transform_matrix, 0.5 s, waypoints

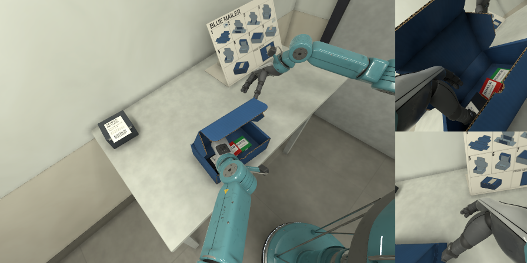R 632 -212 125, 4 71 -70, 76 -48 -44, 95, tips 15 -8 124, 21 101 126, 4 102 125. L 570 51 74, 26 -15 -95, -83 46 -30, 71, tips 15 -4 125, 21 -89 126, 4 -90 125. Base. Camera 366 301 675, 45 -36 -82, -73 -68 -10
right matrix: 0.651 0.758 0.044 0.632 0.510 -0.479 0.715 -0.212 0.563 -0.443 -0.698 0.125; gripper: 0.095; thumb: 0.015 -0.008 0.124; index: 0.021 0.101 0.126; middle: 0.004 0.102 0.125
left matrix: -0.486 -0.834 0.260 0.570 -0.874 0.462 -0.150 0.051 0.005 -0.300 -0.954 0.074; gripper: 0.071; thumb: 0.015 -0.004 0.125; index: 0.021 -0.089 0.126; middle: 0.004 -0.090 0.125
base: 0.000 0.000 0.000

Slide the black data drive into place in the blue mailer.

right thumb: 0.015 -0.009 0.124; index: 0.021 0.102 0.126; middle: 0.004 0.103 0.125
left matrix: -0.393 -0.915 0.089 0.572 -0.919 0.392 -0.030 0.051 -0.007 -0.094 -0.996 0.052
